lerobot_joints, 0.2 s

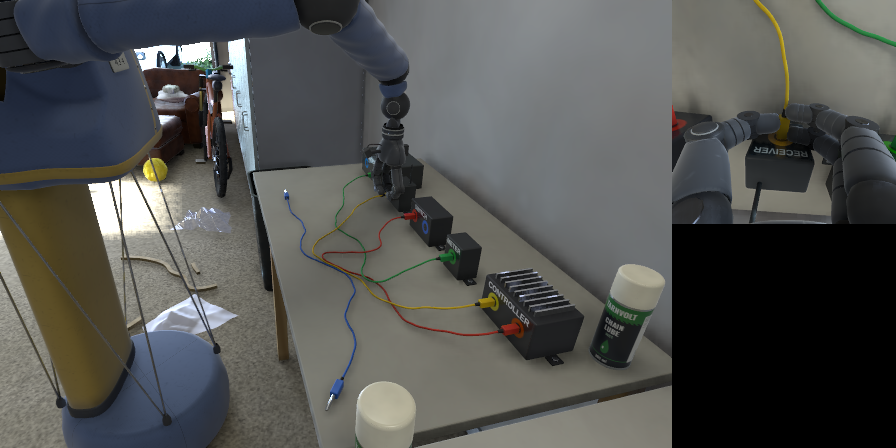R joints 99 15 -118 86 -66 11 58, 822 -13 38, -2 0 -100, -24 97 0, 5, tips 0 -15 158, 15 11 159, -15 13 160. Torso joints 732. Base. Camera 584 -1172 571, 7 88 -47, 100 -7 1
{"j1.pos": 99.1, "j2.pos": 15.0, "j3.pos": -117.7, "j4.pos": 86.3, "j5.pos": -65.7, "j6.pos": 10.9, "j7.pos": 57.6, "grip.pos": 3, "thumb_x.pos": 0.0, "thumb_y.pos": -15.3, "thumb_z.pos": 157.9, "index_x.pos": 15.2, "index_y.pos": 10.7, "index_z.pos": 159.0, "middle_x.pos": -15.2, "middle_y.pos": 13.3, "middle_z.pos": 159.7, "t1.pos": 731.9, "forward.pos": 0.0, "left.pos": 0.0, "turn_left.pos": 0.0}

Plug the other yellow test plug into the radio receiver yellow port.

{"j1.pos": 99.1, "j2.pos": 14.9, "j3.pos": -117.7, "j4.pos": 85.9, "j5.pos": -65.8, "j6.pos": 11.0, "j7.pos": 57.5, "grip.pos": 0, "thumb_x.pos": 0.0, "thumb_y.pos": -4.8, "thumb_z.pos": 151.4, "index_x.pos": 15.2, "index_y.pos": 4.2, "index_z.pos": 155.0, "middle_x.pos": -15.2, "middle_y.pos": 4.8, "middle_z.pos": 154.7, "t1.pos": 732.0, "forward.pos": 0.0, "left.pos": 0.0, "turn_left.pos": 0.0}
